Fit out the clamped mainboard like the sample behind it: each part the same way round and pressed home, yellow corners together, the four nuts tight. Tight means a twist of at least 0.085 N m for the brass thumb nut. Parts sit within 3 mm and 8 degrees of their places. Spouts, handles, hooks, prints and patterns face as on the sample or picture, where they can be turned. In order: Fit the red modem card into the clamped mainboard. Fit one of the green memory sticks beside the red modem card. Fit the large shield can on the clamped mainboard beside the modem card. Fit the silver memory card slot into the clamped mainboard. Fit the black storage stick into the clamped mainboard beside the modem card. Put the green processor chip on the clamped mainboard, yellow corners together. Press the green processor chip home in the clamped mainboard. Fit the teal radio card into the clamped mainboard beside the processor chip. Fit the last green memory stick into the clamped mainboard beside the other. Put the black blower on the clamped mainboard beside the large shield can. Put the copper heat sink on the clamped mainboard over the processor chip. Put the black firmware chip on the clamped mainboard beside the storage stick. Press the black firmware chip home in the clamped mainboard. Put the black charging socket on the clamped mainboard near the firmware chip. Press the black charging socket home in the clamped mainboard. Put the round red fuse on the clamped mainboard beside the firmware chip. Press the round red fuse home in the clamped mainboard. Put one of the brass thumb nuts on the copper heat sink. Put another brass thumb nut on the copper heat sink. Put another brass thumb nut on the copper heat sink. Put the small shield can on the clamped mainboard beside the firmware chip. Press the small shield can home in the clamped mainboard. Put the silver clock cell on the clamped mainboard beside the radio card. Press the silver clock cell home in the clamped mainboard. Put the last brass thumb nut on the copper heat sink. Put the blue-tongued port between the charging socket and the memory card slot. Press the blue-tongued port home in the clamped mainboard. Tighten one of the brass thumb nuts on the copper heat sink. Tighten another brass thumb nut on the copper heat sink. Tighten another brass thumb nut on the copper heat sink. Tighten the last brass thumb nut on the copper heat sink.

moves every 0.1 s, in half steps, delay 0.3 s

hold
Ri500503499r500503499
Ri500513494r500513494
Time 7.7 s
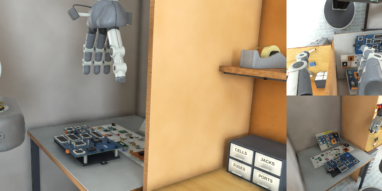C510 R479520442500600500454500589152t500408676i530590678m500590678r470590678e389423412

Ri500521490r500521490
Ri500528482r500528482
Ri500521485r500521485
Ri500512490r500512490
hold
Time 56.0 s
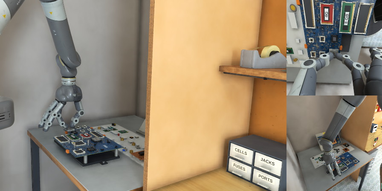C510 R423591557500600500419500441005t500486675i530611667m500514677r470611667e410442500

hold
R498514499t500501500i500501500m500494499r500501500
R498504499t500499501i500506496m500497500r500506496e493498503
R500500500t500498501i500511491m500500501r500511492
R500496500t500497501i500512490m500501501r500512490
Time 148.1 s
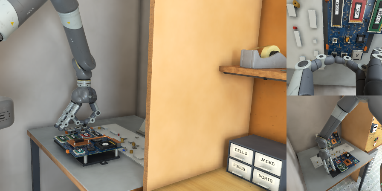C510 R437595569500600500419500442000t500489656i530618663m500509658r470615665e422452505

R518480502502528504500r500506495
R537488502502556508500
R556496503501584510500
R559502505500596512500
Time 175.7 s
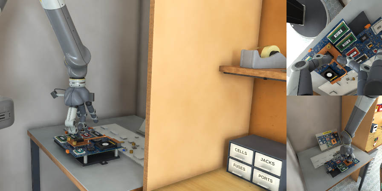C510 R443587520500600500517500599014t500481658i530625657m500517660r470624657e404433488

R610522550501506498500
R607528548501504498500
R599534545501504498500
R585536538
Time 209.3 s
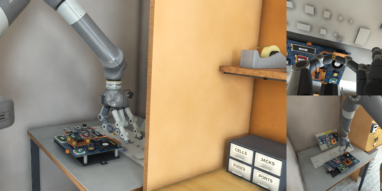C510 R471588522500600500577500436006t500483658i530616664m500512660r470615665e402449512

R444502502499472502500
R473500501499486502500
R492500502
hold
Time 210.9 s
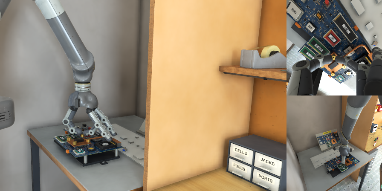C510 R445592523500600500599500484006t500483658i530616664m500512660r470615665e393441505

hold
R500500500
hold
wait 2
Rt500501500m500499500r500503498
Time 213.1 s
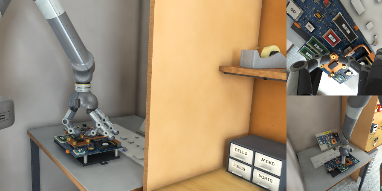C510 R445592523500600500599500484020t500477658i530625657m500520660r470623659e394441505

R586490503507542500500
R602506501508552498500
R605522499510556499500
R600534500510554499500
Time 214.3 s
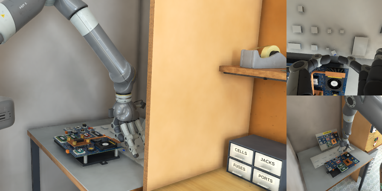C510 R486600524504599512559507419020t500477658i530624657m500520660r470623659e417458514

hold
R499512502
R501524503
R502528504
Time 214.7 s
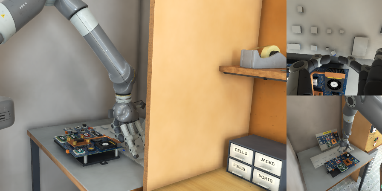C510 R486599524504599512559507419020t500477658i530624657m500520660r470623659e417457513

R501524503
R500516500
R502510501
hold
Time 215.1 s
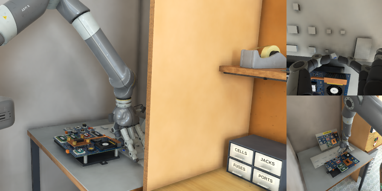C510 R486604525504599512559507420020t500477658i530624657m500520660r470623659e419460515

hold
hold
Rt500504500m500496500r500502498
Rt500505500m500495500
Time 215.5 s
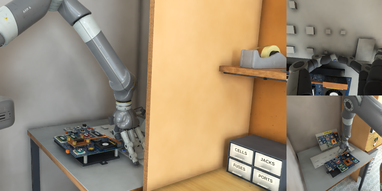C510 R486606525504599512559507420020t500477658i530624657m500520660r470623659e420462515

Rt500505500m500495500
Rt500504500m500495500
Rt500504500m500495500
Rm500495500
Rt500499499m500499499
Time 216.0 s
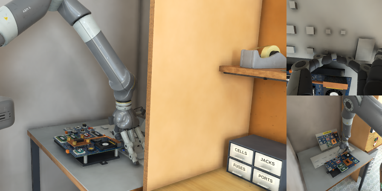C510 R486606525504599512559507420011t500481658i530624657m500516660r470622659e420462515

Rt500500499i500499501m500499499r500501499
Ri500498502r500500499
Rt500501499i500497502m500498499r500499500
Ri500497502
Rr500501499
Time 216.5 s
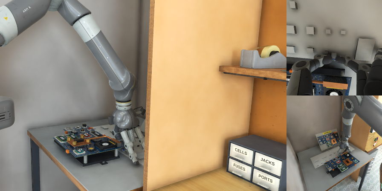C510 R486606525504599512559507420008t500482658i530624657m500513660r470622659e420462515

Ri500497502
R500498500
R498484499500498500500
R493466500
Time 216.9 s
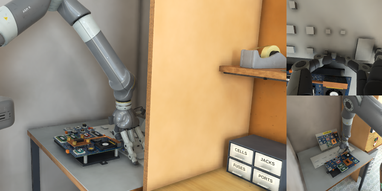C510 R486606525504599511559507420008t500482658i530621660m500513660r470619662e420462516

R475446510501488498500
R453436524499472497500
R430446542495444492500
R416462555492414490500
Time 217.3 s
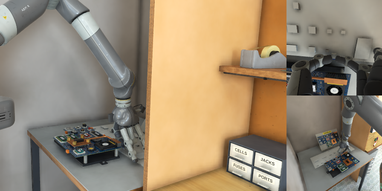C510 R486602525504599511560506420008t500482658i530618662m500513660r470618663e418459515

R422476554490398489500
R437486545489392488500
R446494539489390488500
R453496536489392491500e488488490
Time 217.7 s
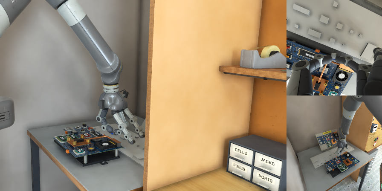C510 R472591534505599511587501451008t500482658i530618662m500513660r470617663e405448509

R459498530488392492500e494492491
R462498530488390492500e499492490
R464498527490392493500e503494492
R464500527489392495500e504496493
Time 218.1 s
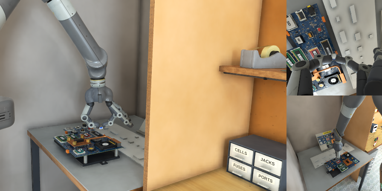C510 R459589543507599507594491532008t500482658i530618662m500513660r470617663e400443506

R465500525487392494500e506498494
R468500524487392494500
R468502524488392497500
R469502523488392497500
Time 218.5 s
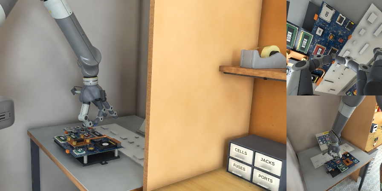C510 R450589550508600504528494596008t500482658i530618662m500513660r470617663e401442504

R469502523488390497500
R469502523486390496500
R470502521485392497500
R469502523486392500500
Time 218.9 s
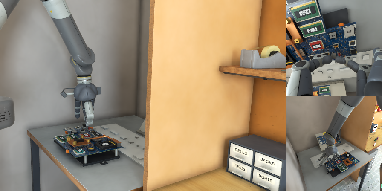C510 R444589554508600502456502590008t500482658i530618662m500513660r470617663e403442503

R470504524486392500500
R470504524486392500500e509510508
R470504521484396502500e508510510
R471504519486406503500
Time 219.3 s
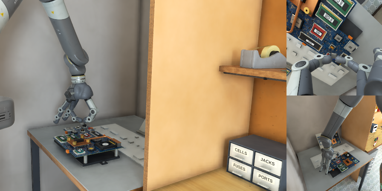C510 R437589559510599499404510526008t500482658i530618662m500513660r470617663e406443503

R482504512492442502500
R495502504497480501500
hold
hold
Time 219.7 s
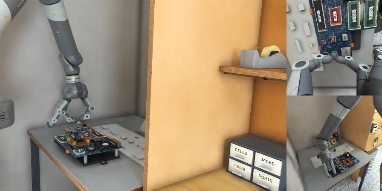C510 R430590564511599496414508449008t500482658i530618662m500513660r470617663e408445505

R500508500
R500516500500500500500
R500520500
R502518501
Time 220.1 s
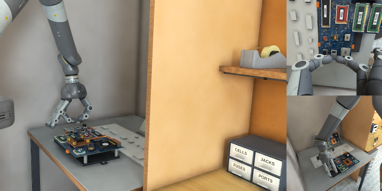C510 R430590564512599496419507442008t500482658i530618662m500513660r470617663e409446505

R503514499
R503508499
hold
hold
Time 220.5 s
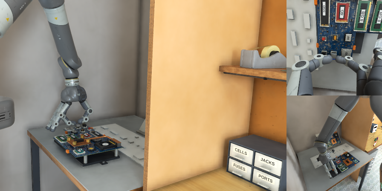C510 R430594564512599495419507441008t500482658i530618662m500513660r470617663e410448508

Rm500499500r500502499
R500502500t500501500m500500501r500501500
Rt500498500m500502500
Rt500497500
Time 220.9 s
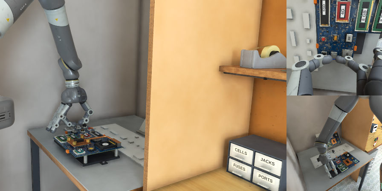C510 R430595564512599496419507441008t500482658i530618662m500513660r470617663e410448508

Rm500502500
hold
Rm500501500
R500500500t500498501
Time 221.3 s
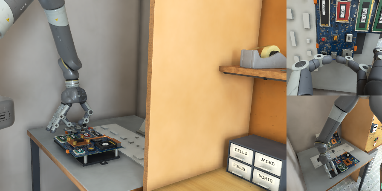C510 R430595564512599496419507442009t500482657i530618662m500514660r470618663e410448508

R500496500
R500492500t500498502
R500490500503518502500t500500501i500501499m500501500r500502498
R500490500508550505500t500501500i500504497r500505496
R503492499507556507500i500505496r500506495
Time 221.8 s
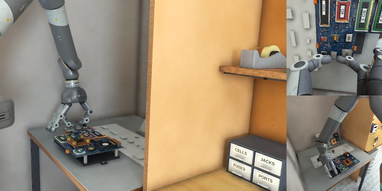C510 R430595564512599496419507442013t500480658i530618662m500516660r470617663e410448508

R503496499504530505500i500505496r500505496
Rr500505495
hold
Ri500501499r500503497
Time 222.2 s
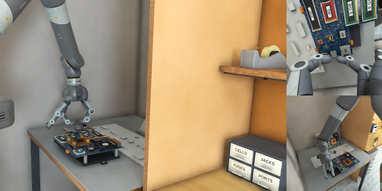C510 R430593564507600497405506469013t500480658i530622659m500517660r470620661e410447506

R500498500502518501500t500505500m500495500
R501498498506552506500
R501498498506564509500t500505500m500495500
R503500499505554508500t500504500m500495500
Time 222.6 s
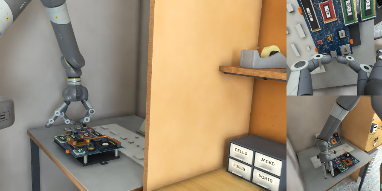C510 R430593564507600498404506471013t500480658i530624657m500517660r470620661e410447506

R503502499504536505500t500504500m500495500
R502504501501514503500t500504500m500495500
R500506500t500504500
R500508500t500500499m500498499
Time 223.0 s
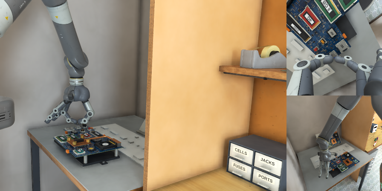C510 R430593564501600500401501513002t500486658i530624657m500510660r470621660e411446505

R500508500t500501499i500497503m500497498r500502498
R500510500r500501499
R500512500i500496504m500497499
R499516497i500496503r500501499
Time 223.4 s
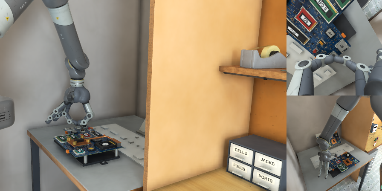C510 R430594564500600500401500516000t500487658i530624657m500508661r470621660e411447506

R499522497i500496503
R499526497
R498528499
hold
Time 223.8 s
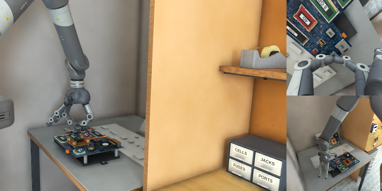C510 R430595564500600500401500515000t500488657i530619662m500507659r470619662e412448507

hold
R499514497r500504497
R499500497t500500502i500501499m500500502r500505496
R499496497t500497502i500504497m500504502
R499490497t500496501i500506495m500507501r500504496
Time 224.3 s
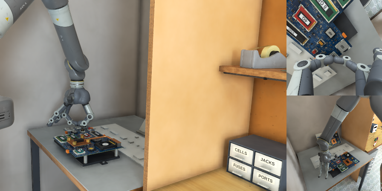C510 R430595564500600500401500515000t500488656i530618662m500507658r470618663e412448507

R498478499i500506495
R499468502r500503497
R500464500m500502500r500505496
R502464501r500503497
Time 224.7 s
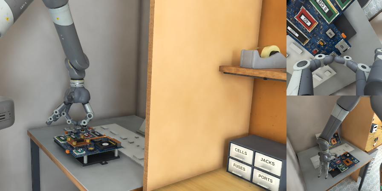C510 R430594564500600500401500515003t500485658i530622659m500511660r470622660e412447506

R500478500r500504497
Rr500501499
hold
hold
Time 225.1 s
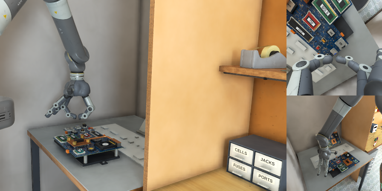C510 R430586564500600500401500515007t500484658i530625657m500514660r470624658e410444502

Rt500499501
Rt500491509m500509508r500502498
Rt500468520m500532519r500503497
Rt500443521m500553520
Rt500435511m500561511
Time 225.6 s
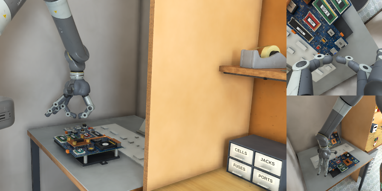C510 R430586564500600500401500515007t500484658i530625657m500514660r470623659e410443502

Rt500450500
Rt500470495m500528496
Rt500486496
hold
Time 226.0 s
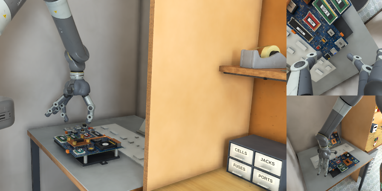C510 R430586564500600500401500515101t500438681i530625657m500562682r470622659e410443502

Rt500502499m500497499r500502498
R501500498t500511500m500488500
R502498494t500511500m500488500
R503498492t500511500m500489500
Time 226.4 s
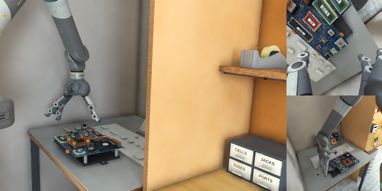C510 R430586564500600500401500515152t500408676i530625657m500590678r470622659e410443502

R501498491t500509499m500489499
R501498491t500507500m500489500
R502496489t500506500m500489500
R503496485t500506499m500488500
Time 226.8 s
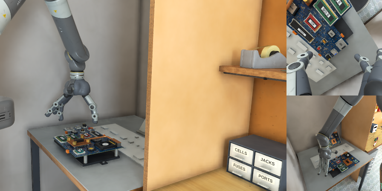C510 R431586563500600500401500515132t500420677i530625657m500575678r470621660e410443501

R504496483t500507499m500488500
R504496483t500508499m500488500
R502496482t500509500m500488500
R503496481t500509500m500488500
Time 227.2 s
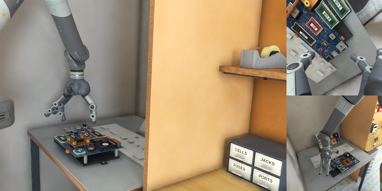C510 R431585560500600500401500515110t500428676i530625657m500561678r470621660e410442499

R504494479t500510500m500488500
R505494474t500510500m500488500
R505496474t500510500m500488500
R504496472t500510500m500488500
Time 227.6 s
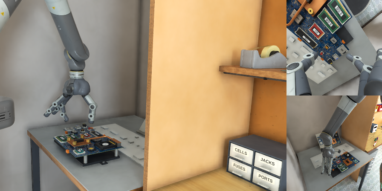C510 R432584556500600500401500515087t500437676i530625657m500547678r470621660e409440497

R505494470t500510500m500488500
R505494470t500512500m500488500
R505494470t500512500m500488500
R506496468t500512500m500488500
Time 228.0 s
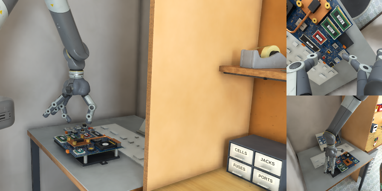C510 R433583550500600500401500515062t500448676i530625657m500533678r470621660e409437493

R506496468t500512500m500493500
R506496468500502500500t500512500m500494500
R506496468t500512500m500496500
R505498467t500512500
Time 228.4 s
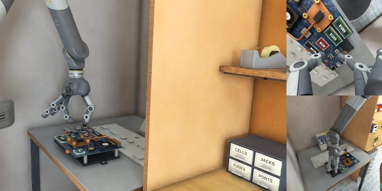C510 R434582543500600500401500515036t500460676i530625657m500520678r470621660e409435488

R506496468t500512500
R506498468t500506500m500498500
R506498468t500508497i500497503m500485494r500502498
R506498468t500503500i500500501m500500499r500503497
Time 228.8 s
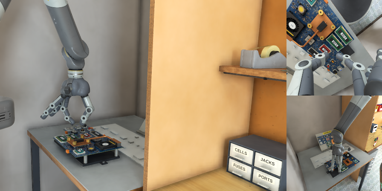C510 R435581536500600500401500516018t500474676i530625657m500515678r470621660e408433484

R506498468t500507498i500499501m500492497r500503498
R505500467t500515494i500496503m500483491r500499500
R506500468t500500501i500500499m500502501r500504497
R506500468t500499502i500504496m500510504
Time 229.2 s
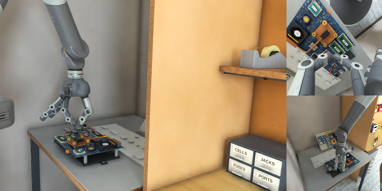C510 R437581529500600500401500516004t500481675i530624658m500508676r470621661e408431480

R506502468i500503497
R506502468
R506502468i500503497
R506502468i500503497
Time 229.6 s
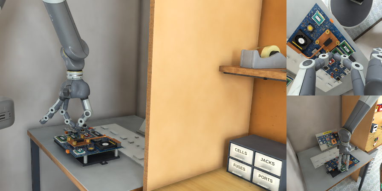C510 R438581522500600500401500516004t500483675i530619662m500510677r470624658e407430477

R505504467i500505496
R506504468
R506506468i500505496
R505506470i500505496
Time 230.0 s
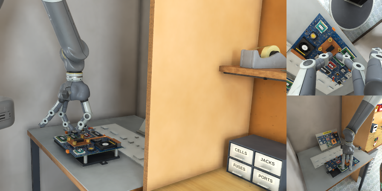C510 R439581515500600500401500516008t500483676i530616664m500515678r470624657e407429473

R503506473i500504496
R504508476
R505508477i500504496
R504508479i500503497
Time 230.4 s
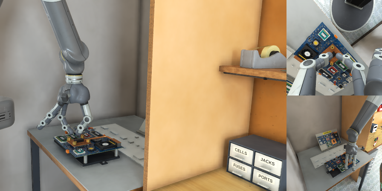C510 R440583508500600500401500516008t500483676i530621660m500515678r470624657e408428471

R503508481
R504508483
R504506486i500503497
R503506488
